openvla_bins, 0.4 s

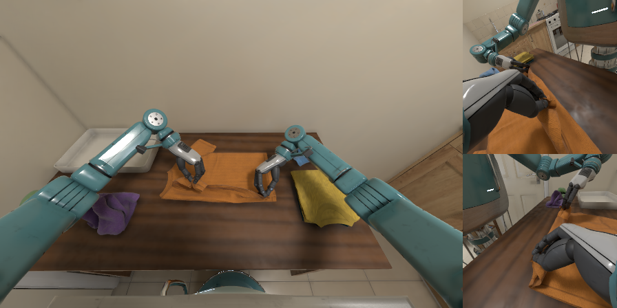R 126 136 542, 0 100 7, -100 0 0, 0, tips 16 46 121, 23 56 125, 3 53 124. L -138 88 543, 0 87 49, -99 -8 15, 0, tips 18 -45 121, 21 -59 125, 5 -53 123. Base. Head 0 49. Camera 1353, 0 -66 -75

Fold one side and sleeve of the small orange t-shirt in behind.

128 140 111 128 128 128 0 128 128 128 128 128 128 128 128 128 128 143 99 128 128 128 0 128 128 128 128 128 128 128 128 128 128 128 128 128 128
